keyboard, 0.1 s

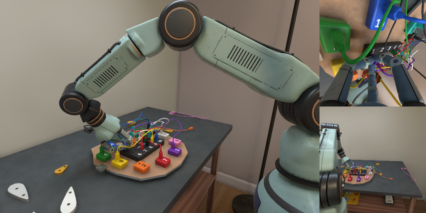R -115 325 615, 49 78 38, 60 -62 51, 1, tips 0 -4 143, 11 3 144, -10 3 144. Base. Camera 1143, 1 27 96, 100 -3 0

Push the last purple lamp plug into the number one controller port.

> a1 f1 z16
